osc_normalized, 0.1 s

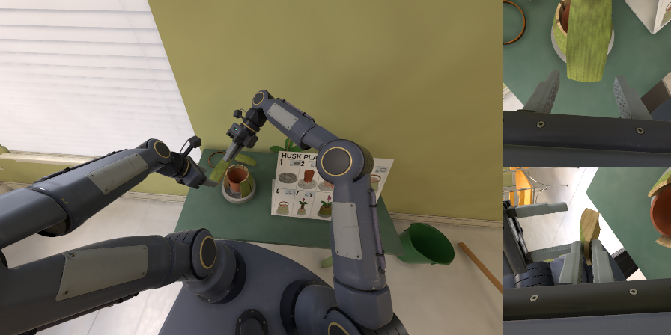R 382 245 273, -64 37 -67, 58 -34 -74, 10. L 299 289 242, 44 -24 -87, -50 -87 -1, 63. Base. Camera 42 28 736, 57 21 -80, 35 -94 0

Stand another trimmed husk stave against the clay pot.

[-0.041, 0.050, -0.034, -0.081, -0.124, -0.023, 0.99, -0.010, 0.009, 0.018, 0.000, 0.000, 0.000, -0.15, 0.000, 0.000, 0.000]
